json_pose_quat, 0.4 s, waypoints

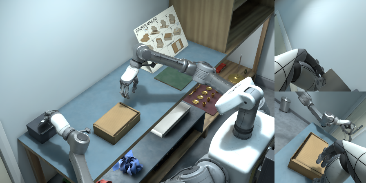R 712 -135 137, 0 1 -100, 6 100 1, 36, tips 14 25 134, 26 77 136, 7 77 135, -11 43 71. L 885 266 163, 90 0 -45, -45 0 -90, 0, tips 18 -46 133, 25 -58 135, 7 -57 134, -11 -45 61. Base. Camera -194 887 1289, 49 -59 -64, -78 -63 -2
{"right": {"position": [0.712, -0.135, 0.137], "rotation": [0.002, -0.031, -1.000, -0.003], "gripper": 0.036, "thumb": [0.014, 0.025, 0.134], "index": [0.026, 0.077, 0.136], "middle": [0.007, 0.077, 0.135], "ring": [-0.011, 0.043, 0.071]}, "left": {"position": [0.885, 0.266, 0.163], "rotation": [0.373, -0.600, 0.602, -0.371], "gripper": 0.000, "thumb": [0.018, -0.046, 0.133], "index": [0.025, -0.058, 0.135], "middle": [0.007, -0.057, 0.134], "ring": [-0.011, -0.045, 0.061]}, "base": [0.000, 0.000, 0.000]}

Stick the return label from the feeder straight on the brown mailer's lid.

{"left": {"position": [0.885, 0.267, 0.167], "rotation": [0.378, -0.597, 0.598, -0.379], "thumb": [0.017, -0.060, 0.127], "index": [0.023, -0.050, 0.131], "middle": [0.007, -0.051, 0.131], "ring": [-0.011, -0.047, 0.060]}}
